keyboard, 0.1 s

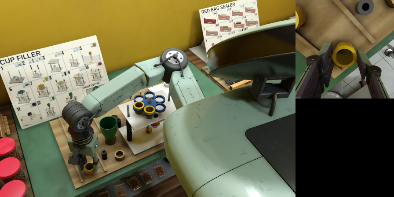R -195 808 540, 0 100 0, 96 0 -27, 37. Base. Camera 864, 1 67 74, 100 -2 0

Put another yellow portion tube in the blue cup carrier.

> r5 x3
